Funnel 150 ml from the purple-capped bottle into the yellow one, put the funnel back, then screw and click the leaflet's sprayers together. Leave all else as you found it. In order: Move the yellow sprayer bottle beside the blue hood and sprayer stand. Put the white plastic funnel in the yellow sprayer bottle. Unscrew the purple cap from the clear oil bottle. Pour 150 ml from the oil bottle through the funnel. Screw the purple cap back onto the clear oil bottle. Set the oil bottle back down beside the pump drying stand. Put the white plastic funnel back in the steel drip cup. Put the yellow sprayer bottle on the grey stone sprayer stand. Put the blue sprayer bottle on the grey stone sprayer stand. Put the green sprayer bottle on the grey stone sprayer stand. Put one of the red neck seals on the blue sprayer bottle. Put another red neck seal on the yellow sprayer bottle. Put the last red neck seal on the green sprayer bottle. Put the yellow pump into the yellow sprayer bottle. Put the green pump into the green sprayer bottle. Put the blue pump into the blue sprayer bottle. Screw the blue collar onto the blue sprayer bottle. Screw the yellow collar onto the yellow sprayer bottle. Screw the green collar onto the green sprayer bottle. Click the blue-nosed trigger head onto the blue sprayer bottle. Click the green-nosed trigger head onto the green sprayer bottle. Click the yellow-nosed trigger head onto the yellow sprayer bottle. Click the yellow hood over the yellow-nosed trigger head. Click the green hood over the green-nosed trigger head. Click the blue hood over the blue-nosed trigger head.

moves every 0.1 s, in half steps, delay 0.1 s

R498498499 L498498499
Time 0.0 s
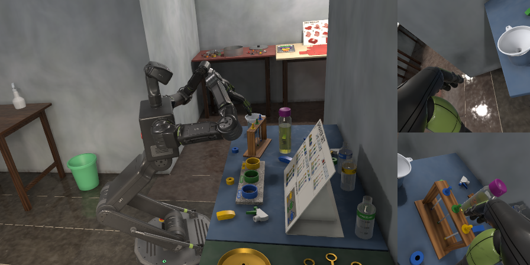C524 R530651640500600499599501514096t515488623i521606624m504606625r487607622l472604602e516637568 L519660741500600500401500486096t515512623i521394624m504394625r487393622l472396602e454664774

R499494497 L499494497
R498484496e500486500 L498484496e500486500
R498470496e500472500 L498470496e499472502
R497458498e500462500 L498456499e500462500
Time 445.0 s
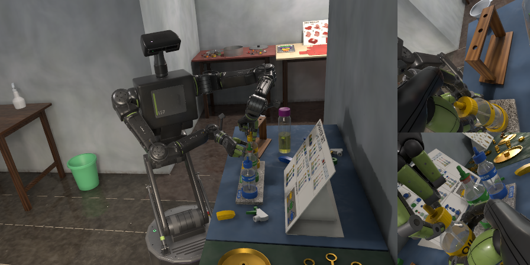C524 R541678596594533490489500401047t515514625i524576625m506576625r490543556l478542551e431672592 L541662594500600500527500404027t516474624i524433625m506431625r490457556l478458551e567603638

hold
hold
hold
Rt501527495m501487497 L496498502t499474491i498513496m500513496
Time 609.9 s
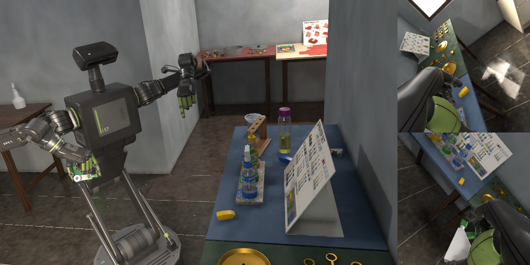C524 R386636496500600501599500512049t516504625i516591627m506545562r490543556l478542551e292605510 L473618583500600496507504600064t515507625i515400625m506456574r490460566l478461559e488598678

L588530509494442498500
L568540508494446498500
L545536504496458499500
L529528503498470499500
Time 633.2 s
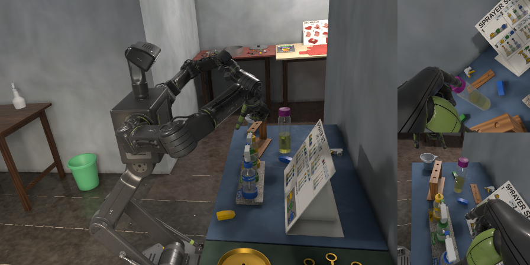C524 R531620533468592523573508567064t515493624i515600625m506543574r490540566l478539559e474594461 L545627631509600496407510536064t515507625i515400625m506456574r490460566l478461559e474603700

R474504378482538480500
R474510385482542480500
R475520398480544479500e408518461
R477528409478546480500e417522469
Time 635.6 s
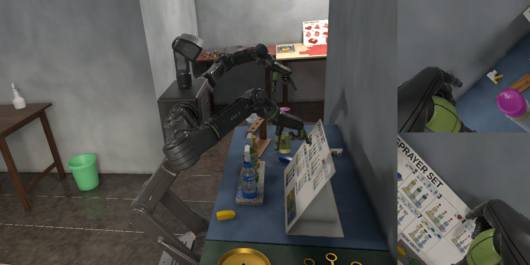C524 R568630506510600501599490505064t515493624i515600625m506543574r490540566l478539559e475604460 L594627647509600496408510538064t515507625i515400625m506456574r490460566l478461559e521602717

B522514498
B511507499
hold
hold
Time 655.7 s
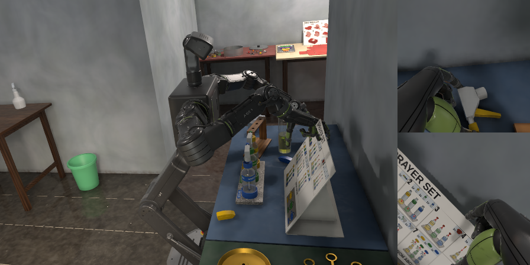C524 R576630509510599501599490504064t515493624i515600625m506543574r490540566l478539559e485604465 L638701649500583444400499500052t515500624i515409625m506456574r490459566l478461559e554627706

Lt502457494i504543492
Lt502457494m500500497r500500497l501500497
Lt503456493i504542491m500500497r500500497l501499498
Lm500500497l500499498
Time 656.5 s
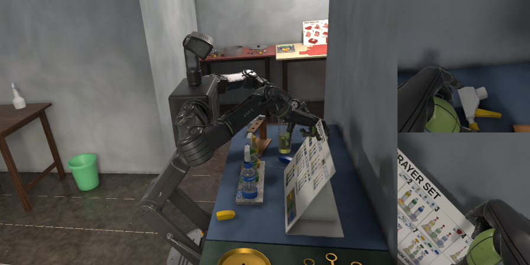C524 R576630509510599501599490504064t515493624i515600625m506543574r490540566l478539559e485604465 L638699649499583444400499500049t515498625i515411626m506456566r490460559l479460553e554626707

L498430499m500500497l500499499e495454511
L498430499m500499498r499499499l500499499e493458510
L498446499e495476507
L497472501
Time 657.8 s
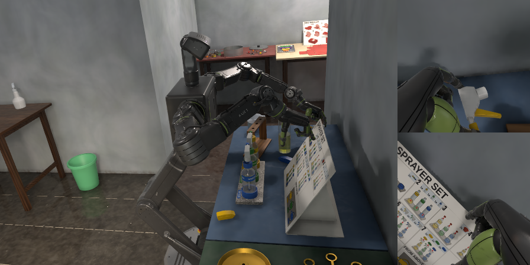C524 R571631515510600501599490504064t515493624i515600625m506543574r490540566l478539559e479604471 L633684655499583444400499500050t515498625i516411626m506455562r490457556l478458551e545616717

Lt504457493 B451536501
B449536501
B449536501
B452534501
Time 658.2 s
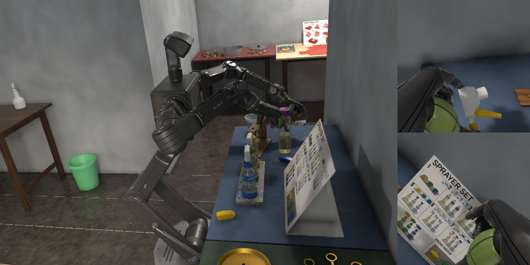C524 R552630534510599501599490505064t515493624i515600625m506543574r490540566l478539559e462604489 L614684675500583444400499499050t515498625i516411626m506455562r490457556l478458551e527617735

B457531501
B464526501
B473519501
B483511501
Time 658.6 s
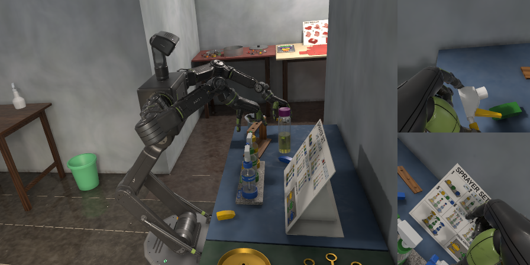C524 R536629552510599501599490505064t515493624i515600625m506543574r490540566l478539559e446604506 L597684692500583444400499499050t516498625i516411626m506455562r490457556l478458551e511617751

hold
hold
hold
hold
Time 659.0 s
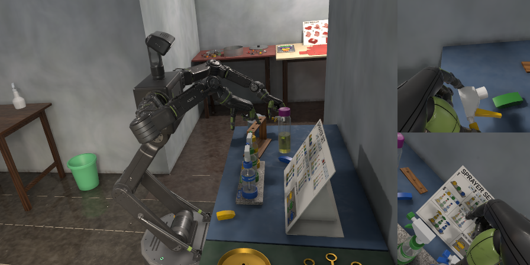C524 R532630555510599501599490505064t515493624i515600625m506543574r490540566l478539559e442604510 L593684696500583444400499499050t516498625i516411626m506455562r490457556l478458551e507617755

hold
hold
hold
hold
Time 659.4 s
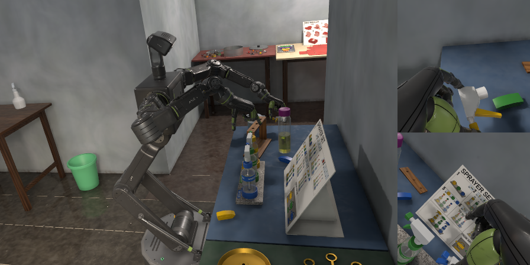C524 R533630555510599501599490505064t515493624i515600625m506543574r490540566l478539559e442604510 L594684696500583444400499499050t516498625i516411626m506455562r490457556l478458551e507617755

hold
hold
L493480493503504495500t504456493
L487460484507508490500
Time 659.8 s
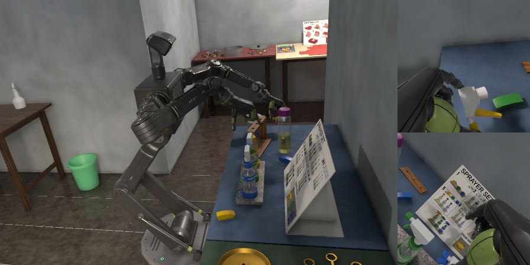C524 R533630555510600501599490505064t515493624i515600625m506543574r490540566l478539559e442604510 L594684695500583444400499499050t516498625i516411626m506455562r490457556l478458551e507617755

L480430469514516483500
L473406457519522476500
L469390450521526473500
L467384446524526473500e488452504
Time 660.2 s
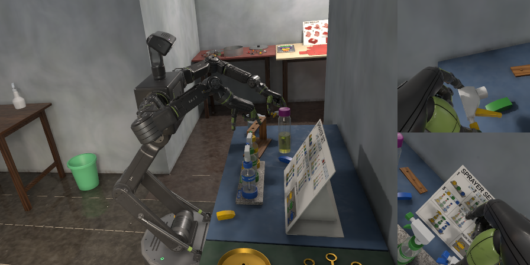C524 R533630555510599501599490505064t515493624i515600625m506543574r490540566l478539559e442604510 L590671690505587452401511510050t516498625i516411626m506455562r490457556l478458551e504610757

L466382443525528471500
L466386443523528470500
L463394438523528470500
L459408433525528471500
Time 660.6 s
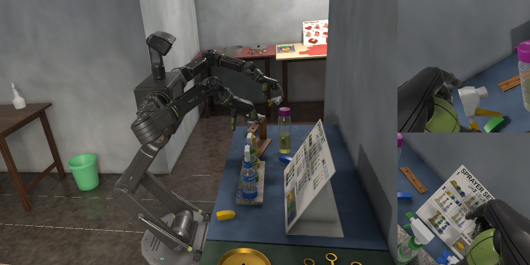C524 R533630555510599501599490505064t515493624i515600625m506543574r490540566l478539559e442604510 L584646678516593466410528533050t516498625i516411626m506455562r490457556l478458551e502601758

L450434417526530469500e515458474
L444464405526530469500
L437486394525530471500
L434494387523530470500
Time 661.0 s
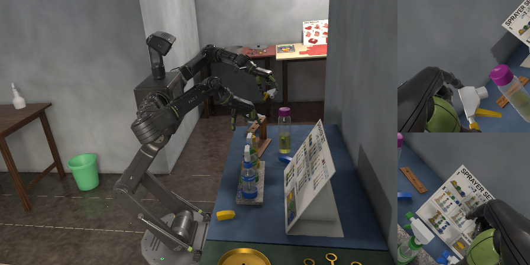C524 R533630555510600501599490505064t515493624i515600625m506543574r490540566l478539559e443604510 L575632662532592479427538558050t516498625i516411626m506455562r490457556l478458551e505593752

L433500386524530468500e550472427
L433502389524530468500e548468419
L432502390525532466500e546470408
L436508398525532466500e541476405
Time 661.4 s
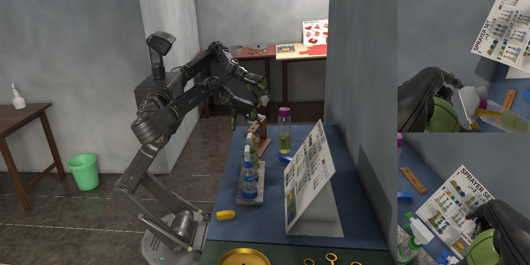C524 R533630554510599501599490505064t515493624i515600625m506543574r490540566l478539559e443604510 L562632637549586487452539579050t516498625i516411626m506455562r490457556l478458551e515587737

L445514411527532465500e533480406
L448522423528534463500e525484410
L453528434530534463500
L456528436530536463500
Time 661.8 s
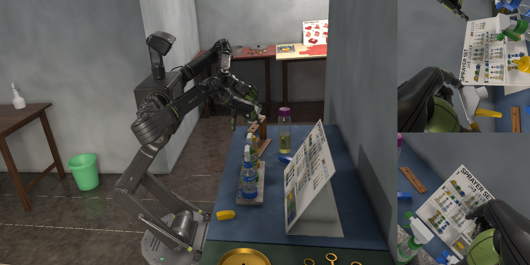C524 R533630554510599501599490505064t515493624i515600625m506543574r490540566l478539559e442604510 L550634617568573490483529594050t517498625i516411626m506455562r490457556l478458551e523582717

L459528440529534464500
L462528445525532466500
L471520461520524475500
L481512478513516485500e494490462
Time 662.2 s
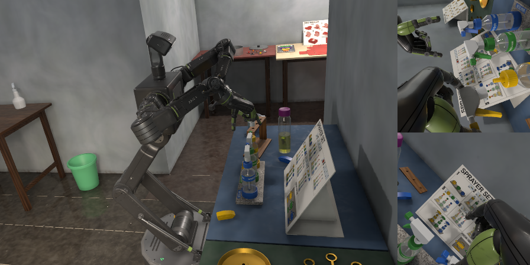C524 R533630554510599501599490505064t515493624i515600625m506543574r490540566l478539559e443604510 L543640603582555485513508599050t517498625i516411626m506455562r490457556l478458551e525580700

L491502492
L497498501501502498500
hold
hold
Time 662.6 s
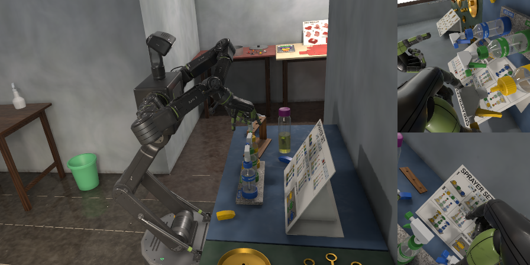C524 R533630554510599501599490505064t515493624i515600625m506543574r490540566l478539559e443604510 L541642599585550483520501598050t517498625i516411626m506455562r490457556l478458551e524579695

hold
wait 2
L497498505
hold
hold
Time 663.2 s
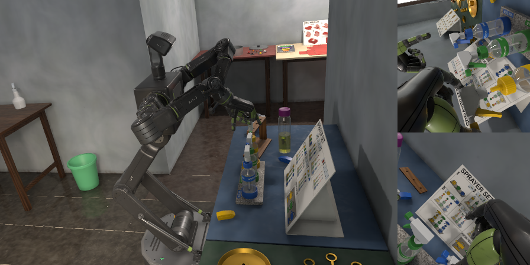C524 R533630554510599501599490505064t515493624i515600625m506543574r490540566l478539559e443604510 L540642600585550483520501598050t517498625i516411626m506455562r490457556l478458551e524579695

L499498502
hold
L499500502499500497500
L496504502498498496500
L496508502498498496500
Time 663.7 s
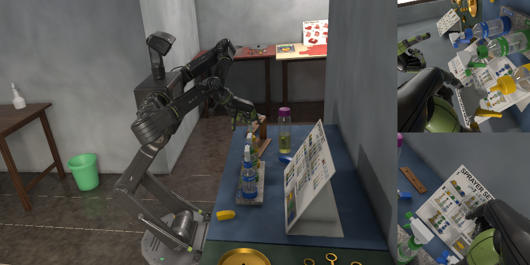C524 R533630554510599501599490505064t515493624i515600625m506543574r490540566l478539559e443604510 L541642600585549483520501598050t517498625i516411626m506455562r490457556l478458551e524579695

L499508502
L499510502
L498510503
L498508503
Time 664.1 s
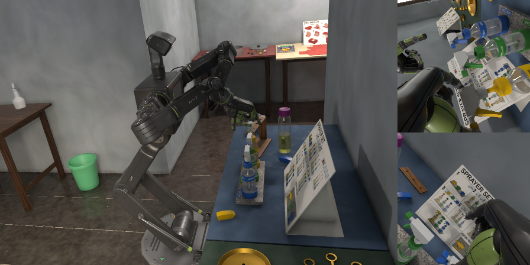C524 R533630554510599501599490505064t515493624i515600625m506543574r490540566l478539559e443604510 L540645600586548483519501598050t517498625i516411626m506455562r490457556l478458551e526582694

L499508502
L499510502
L498510503
L498512503
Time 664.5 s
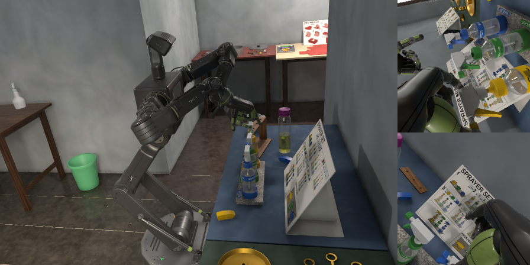C524 R533630554510599501599490505064t515493624i515600625m506543574r490540566l478539559e443604510 L540647600586548483519501598050t516498625i516411626m506455562r490457556l478458551e527584693

L499514502
L499514502
L498516503e507520497
L498518503e508524498
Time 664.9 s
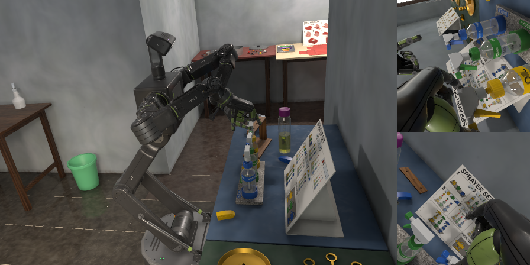C524 R533630554510599501599490505064t515493624i515600625m506543574r490540566l478539559e443604510 L540648599586547483519502598050t514498625i515411626m506455562r490457556l478458551e527586693

L501520503e508524498
L501522503503500502500e508524498
L499518502
L498518503
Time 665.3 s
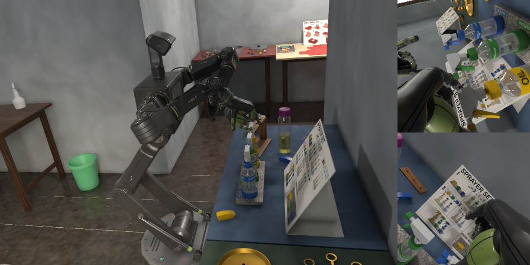C524 R533630554510599501599490505064t515493624i515600625m506543574r490540566l478539559e443604510 L540650599587547483519502598050t512498625i514411625m506455562r490457556l478458551e529590693

hold
hold
hold
Ri502501500m500500504 Lt509456493i505542491
Rt500498500i504503500m499505523
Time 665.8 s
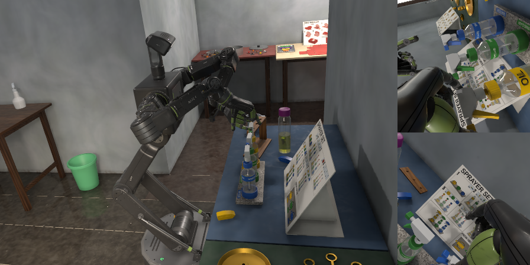C524 R532630554510599501599490505064t515493624i515600625m506543574r490540566l478539559e443604510 L540650599587547483519502598050t511498624i513411625m506455562r490457556l478458551e529590693

Rt500496499i507504499m499528543
Rt500496499i507505499m500552543
Rt500497499m501555526
Rm502537507
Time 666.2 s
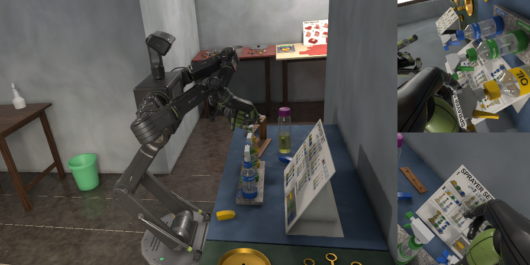C524 R533630554510599501599490505081t515490624i521602626m505569618r490540566l478539559e443604510 L540650599587547483519501598050t512498624i512412625m506455562r490457556l478458551e529590693

Rm501516500
hold
hold
L502498501500500500500
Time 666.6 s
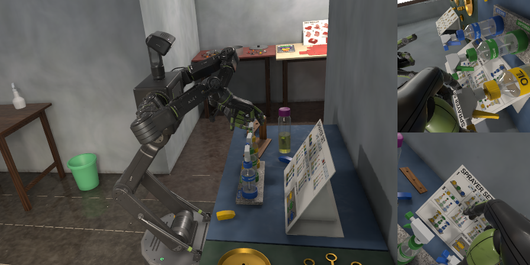C524 R533630554510599501599490505096t515488623i524606624m506606625r490540566l478539559e443604510 L540650599587547483519501598050t512498624i512412625m506455562r490457556l478458551e529590693

hold
hold
hold
hold
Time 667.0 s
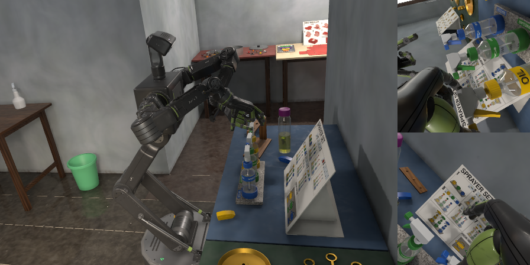C524 R533630554510599501599490505096t515488623i524606624m506606625r490540566l478539559e443604510 L541650599587547483519501598050t515498625i512412625m506455562r490457556l478458551e529590694

L498498503500500500500
hold
Lt503455493
hold
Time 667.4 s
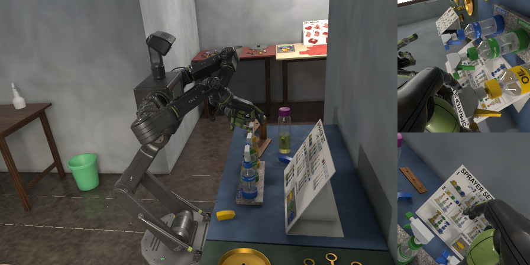C524 R533630554510599501599490505096t515488623i524606624m506606625r490540566l478539559e443604510 L541650599587547483519501598050t517498625i512412625m506455562r490457556l478458551e529590694

hold
L498498503t501455493
hold
hold
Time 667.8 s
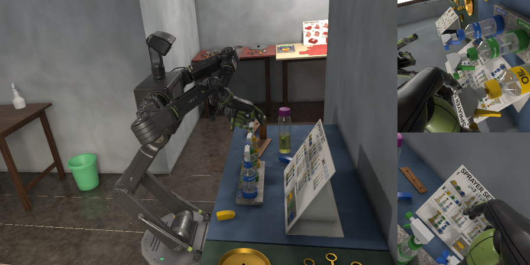C524 R533630554510599501599490505096t515488623i524606624m506606625r490540566l478539559e443604510 L541650599587547483519501598050t516498625i512412625m506455562r490457556l478458551e529590694

hold
Rt500513501i500491501m500492500 Lt500470498i504528497
Rt500516501i500488501m500488500 Lt500493500i501507500
Rt500514501i500487500m500488500 L499498502t500502500i500499500
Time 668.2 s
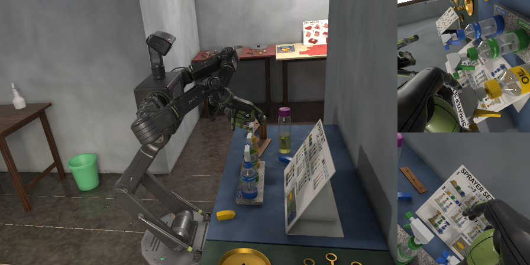C524 R533630554510599501599490505090t515495624i523600626m506602625r490540566l478539559e443604510 L541649599587547483519501598050t515498625i513411625m506455562r490457556l478458551e529590694

Rt500512500i500489500m500488500 Lt500504500i499497500
Rt500514500i500488500m500488500 Lt500506500i499493500m500500501r500500501l500500501
Rt500513500i500488500m500488500 Lt500508500i501489500m500501505r500501502
Rt500504500i500489500m500488500 Lt500504500i502492500m500501506r500502506l501502505
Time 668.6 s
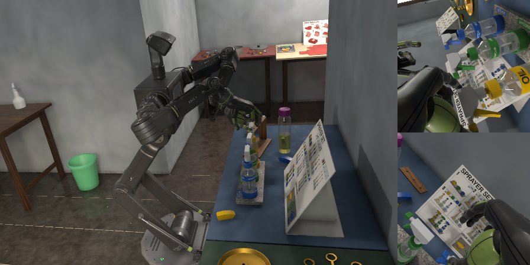C524 R533630554510599501599490505057t515513625i523584626m506585625r490540566l478539559e443604510 L541650599587547483519501598060t515504624i512405625m506455563r490457557l478458552e529590694

Rt500502500i500495500m500495500 Li503497500m500500506r500501504l500501503
Rt500502500i500496500m500495500 Lm500500506l500501502
Lt500499500m500501505r500500502l501502503
Rt500504499i500496499m500496499 Lm500501504
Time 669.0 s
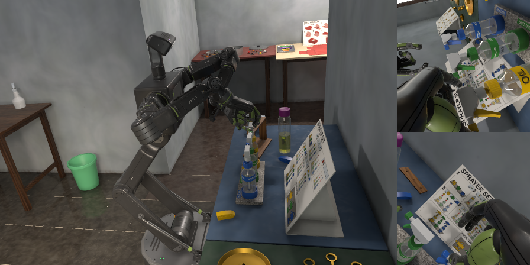C524 R533630554510599501599490505044t515517625i523575626m506577625r490540566l478539559e443604510 L541650599587547483519501598065t515507624i515400625m506456571r490459561l478460555e529590694

Rt500501500i501500500m500499500 Lr500500502
R497496501500498500500i500501500 Lr500500502l500500501
R492490494500488500500 L498498503502500504500r500500502
R487482487497476501500 L499490509503498507500r500500502l500499501
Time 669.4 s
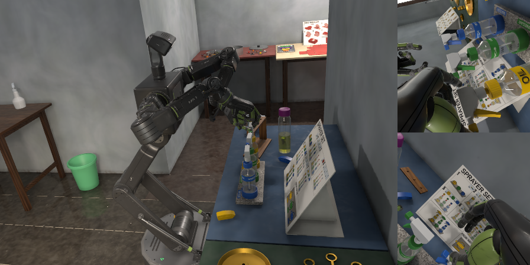C524 R533630554510600501599490507041t515519624i524575625m506575625r490540566l478539559e442604510 L541650599587547483519501598064t515507624i515399625m506456574r490459564l479462558e529590694

R480474476496462502500 L501462520499492509500
R472466466498450503500 L505434535493484514500r500501501
R468462459499442502500 L512414557487472523500l500500501e473442561
R464466453496440502500 L516406572484466528500e464440574
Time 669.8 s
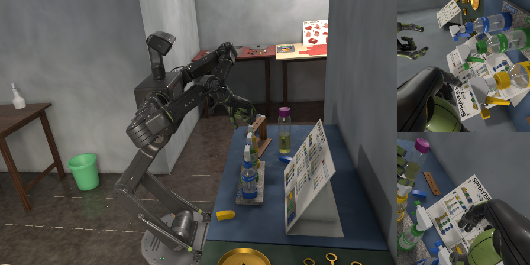C524 R528624547508600502593492537041t515518625i523575625m506575625r490540566l478539559e438606509 L542641605583555489510505599064t515507624i515399625m506456574r490460566l479461559e527584699

R456476443496440502500 L518404580481462531500e457448584
R452486433496438502500 L518414590480460532500e456462589
R446496424496438502500 L519432600480462530500e457482594
R446510427495442504500 L522454610482466526500e455500598
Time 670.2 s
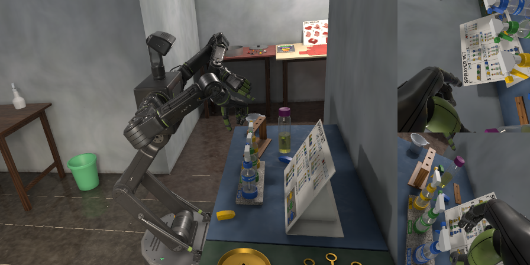C524 R519620534505600503567494574041t515519625i523575625m506575625r490540566l478539559e436607509 L545622623570572501479519596064t515507624i515399625m506456574r490460566l478461560e518573717

R454536437495448504500 L523478618485468526500
R462562450495454504500 L525490626486468524500
R472592464496460502500 L525494629486468524500
R479612474496466502500 L523498630486468524500e439546592
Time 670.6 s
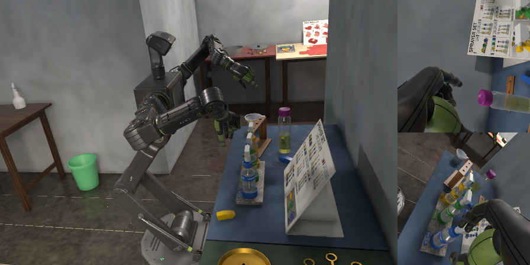C524 R510630520503600503535497594041t515518625i523575625m506575625r490540566l478539559e436608509 L549618649554584506453524585064t515507624i515399625m506456574r490460566l478461560e508577740

R485620480496470502500 L522502624485468526500e440546577
R485622480496470502500 L522508617484464528500
R485624480497470501500 L522518610481460531500
R484622481497470501500 L520528601480458532500
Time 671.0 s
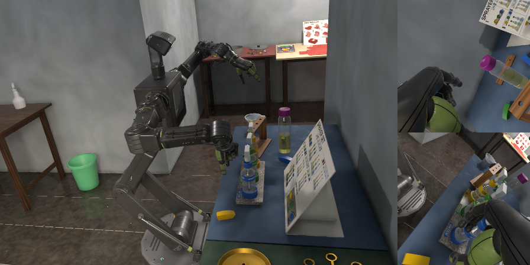C524 R506656515501600502512498599041t515518625i523575625m506575625r490540566l478539559e435612509 L553620675534594506429522567064t515507624i515399625m506456574r490460566l478461560e495588758

R485616483497470501500 L519530593481460531500
R487604484497474501500e532510500 L517528582484464528500
R491576489497480501500e526508501 L511520558488474521500
R493546493498488499500e520506499 L505512535494484513500
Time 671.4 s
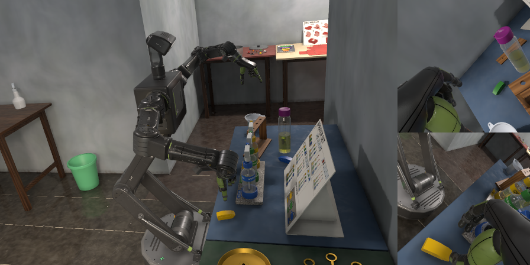C524 R503681511499600501492499600041t515518625i523575625m506575625r490540566l478539559e440615509 L556627693512599499410511542064t515507624i515399625m506456574r490460566l478461560e488598766

R495520497 L501504516498492506500
L498498506
hold
hold
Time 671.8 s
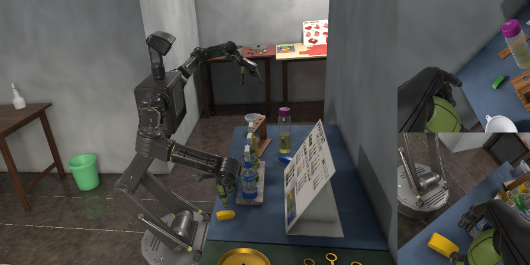C524 R503685510500600500488500599041t515518625i523575625m506575625r490540566l478539559e442616509 L557628696507600497407508537064t515507624i515399625m506456574r490460566l478461560e487599767

hold
hold
R501496503
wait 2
R496508502499498502500
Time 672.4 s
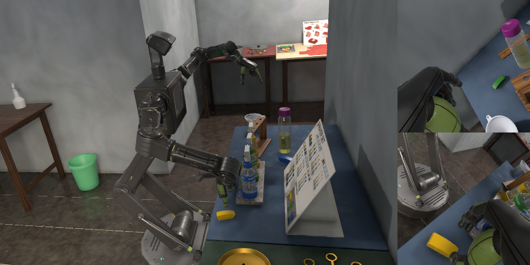C524 R503685511500600500488500599041t515518625i523575625m506575625r490540566l478539559e443616509 L557628696508600498407508537064t515507624i515399625m506456574r490460566l478461560e487599767

R496522502
R496538499
R496548499
R497550501
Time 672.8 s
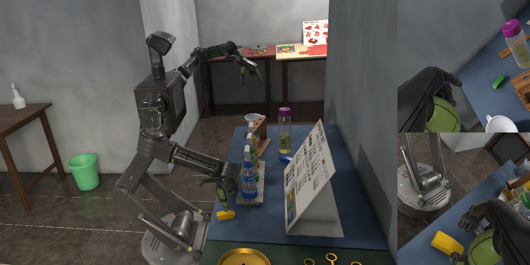C524 R503691511499600500488500599041t515518625i523575625m506575625r490540566l478539559e444617509 L557628696508600498407508537064t515507624i515399625m506456574r490460566l478461560e487599767

R497544501
R497532501
R497520501
R497508501
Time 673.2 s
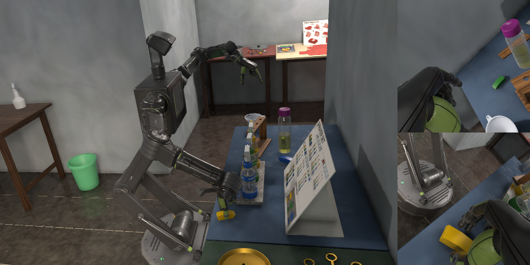C524 R502700511499600500488500599041t515518625i523575625m506575625r490540566l478539559e447620510 L557628696508600498407508537064t515507624i515399625m506456574r490460566l478461560e487599767

hold
hold
hold
Rt500512500i500488500m500488500
hold
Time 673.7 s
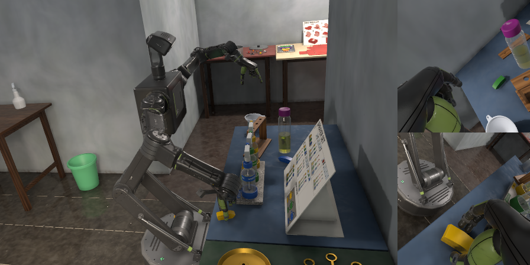C524 R502701511499600500488500599041t515519625i523575625m506575625r490540566l478539559e447620510 L557628696508600498407508537064t515507624i515399625m506456574r490460566l478461560e487599767

Rt500512500i500488500m500487500
R499498502t500504499i500498499m500498499
Rt501516495i499494498m499494497r500501498l501500499
Rt503528489i498488496m499489494r500500497l501500497
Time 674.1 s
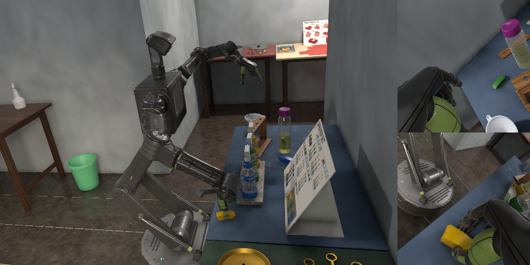C524 R502701511499600500488500599022t515528625i524564625m506564626r490540566l478539559e447620510 L557628696508600498407508537064t515507624i515399625m506456574r490460566l478461560e487599767

Rt504532486i498485494m499485492r500500497
Rt503530487i498484494r500500497l501500497
Rt503531487i498482493m499483492r500500497
Ri498482494r500500497l500500498
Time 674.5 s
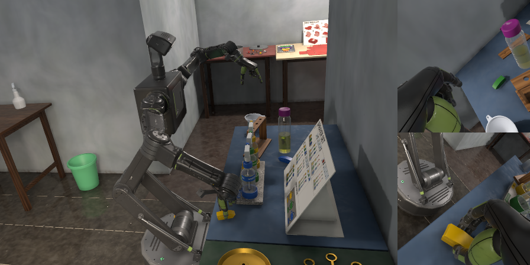C524 R502701511499600500488500599019t515530624i524565625m506564625r490540562l479539556e447620510 L557628696508600498407508537064t515507624i515399625m506456574r490460566l478461560e487599767

R499494502m500483493r500500497l500500498
R499490502
R499476502i497483494m500484493r500501497l500501498
R498456503500502500500
